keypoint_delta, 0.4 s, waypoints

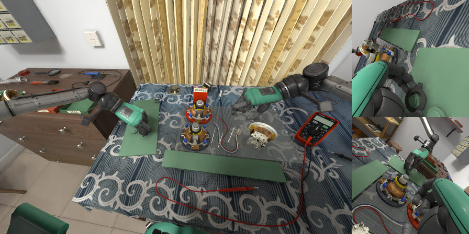R 210 368 323, -34 94 1, -94 -34 3, 22, tips 17 21 106, 17 73 108, 6 44 74, -10 40 66, -22 39 59. L -171 443 347, 21 95 22, -83 6 55, 39, tips 15 -18 124, 24 -72 126, 6 -71 125, -10 -42 57, -22 -41 52. Base. Head 18 36. Camera 474, -5 73 68, 100 6 0

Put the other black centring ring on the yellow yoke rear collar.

R500500500505502500496499500t500500500i500501500m500500500l500500499 L533477527453506443429517462t500495500i500502500m500501500r500501502l501501502 B500500500
